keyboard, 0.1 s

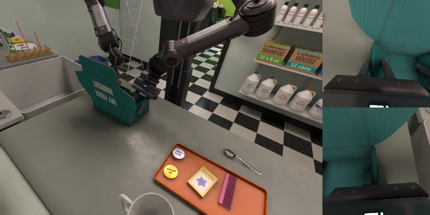R -248 454 605, -31 84 -45, -85 -3 53, 12. L -72 416 509, -42 80 -43, -83 -15 53, 37. Base. Camera 475, 6 62 78, 100 -9 0

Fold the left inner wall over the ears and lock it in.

R> x1 L> a1 f6 s5 k1 l2 x7
